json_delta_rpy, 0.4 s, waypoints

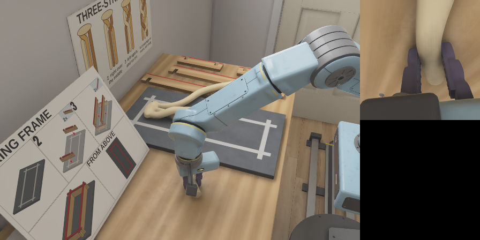R 569 330 14, 0 -1 -100, -81 -59 0, 23. Base. Camera 387 884 687, 27 -74 -62, -94 -35 0

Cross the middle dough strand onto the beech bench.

{"arm": {"position": {"x": -0.3, "y": -0.2, "z": 0.3}, "rotation": {"roll": 0.0, "pitch": 0.0, "yaw": 0.1}, "grip": 0.53}}
